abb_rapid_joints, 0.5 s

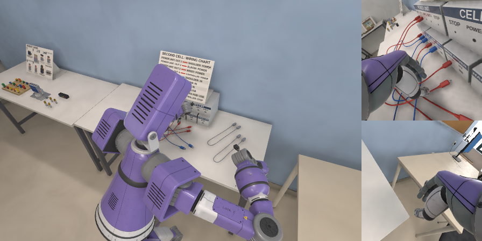R joints 82 71 -68 127 41 -88 94, 467 -307 192, 7 6 -100, 78 -62 2, 25, tips 15 27 124, 24 67 125, 7 66 125, -10 41 66. L joints 65 35 -45 79 18 -115 127, 522 356 71, 10 5 -99, 29 -96 -2, 23, tips 15 -28 125, 24 -66 126, 7 -66 126, -10 -40 66. Torso joints 468. Base. Camera -168 -482 1113, 48 54 -69, 73 -68 -3
T_ROB_R: MoveAbsJ [82.2,71.3,-67.8,126.7,41.0,-87.7,94.2], vmax, fine, tool0;
T_ROB_R: g_MoveTo 25.0;
T_ROB_R: Set_thumb [14.9,26.6,124.2];
T_ROB_R: Set_index [23.5,66.8,125.5];
T_ROB_R: Set_middle [6.6,66.4,125.0];
T_ROB_R: Set_ring [-9.9,40.5,65.8];
T_ROB_L: MoveAbsJ [65.3,34.9,-45.2,78.7,17.8,-115.3,127.0], vmax, fine, tool0;
T_ROB_L: g_MoveTo 22.8;
T_ROB_L: Set_thumb [15.2,-28.0,124.7];
T_ROB_L: Set_index [23.7,-65.6,125.6];
T_ROB_L: Set_middle [6.5,-66.0,125.7];
T_ROB_L: Set_ring [-10.0,-40.2,65.9];
Set_torso [468.3];
Set_base [0.0,0.0,0.0];

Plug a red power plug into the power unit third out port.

T_ROB_R: g_MoveTo 25.7;
T_ROB_R: Set_thumb [15.1,26.1,124.2];
T_ROB_R: Set_index [23.6,66.3,125.5];
T_ROB_L: MoveAbsJ [65.7,33.0,-44.9,74.2,17.6,-114.6,129.6], vmax, fine, tool0;
T_ROB_L: g_MoveTo 22.7;
T_ROB_L: Set_thumb [15.3,-28.0,124.7];
T_ROB_L: Set_index [23.7,-65.3,125.9];
T_ROB_L: Set_middle [6.5,-66.0,125.8];
T_ROB_L: Set_ring [-10.0,-40.2,66.0];
Set_base [0.0,0.1,0.0];
